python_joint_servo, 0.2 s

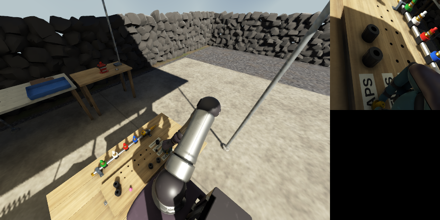R joints 80 64 19 108 28 32 -148, 287 -232 23, 0 0 -100, 62 78 0, 2, tips 15 33 125, 16 56 126, 6 44 72, -10 40 64, -21 39 58. Torso joints 846. Base. Camera -1 91 886, 51 -53 -68, -72 -69 0
arm.servo_j([1.399, 1.124, 0.333, 1.889, 0.495, 0.552, -2.575])
arm.gripper.move(0.002)
arm.move_thumb(0.015, 0.033, 0.125)
arm.move_index(0.016, 0.056, 0.126)
arm.move_middle(0.006, 0.044, 0.072)
arm.move_ring(-0.010, 0.040, 0.064)
arm.move_little(-0.021, 0.039, 0.058)
torso.move(0.846)
base.move(0.000, 0.000, 0.000)

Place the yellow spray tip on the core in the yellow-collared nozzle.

arm.servo_j([1.396, 1.082, 0.337, 1.907, 0.496, 0.570, -2.555])
arm.gripper.move(0.000)
arm.move_thumb(0.016, 0.046, 0.120)
arm.move_index(0.018, 0.044, 0.122)
arm.move_middle(0.006, 0.044, 0.069)
arm.move_ring(-0.010, 0.040, 0.061)
arm.move_little(-0.020, 0.039, 0.055)
